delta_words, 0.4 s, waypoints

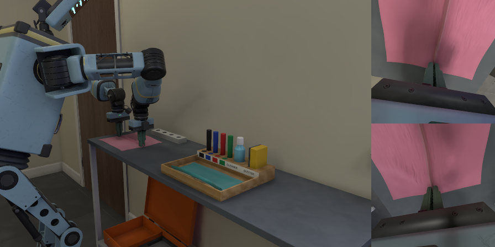R -210 438 1452, -1 100 2, 77 0 64, 3. L -351 438 1629, 3 100 -1, -77 1 -64, 3. Base. Camera 452, 0 23 97, 100 0 0

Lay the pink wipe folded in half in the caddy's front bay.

R right 1 up 1 near 1 open 1 L right 1 up 1 away 2 tipaway 0 open 1 B500500500
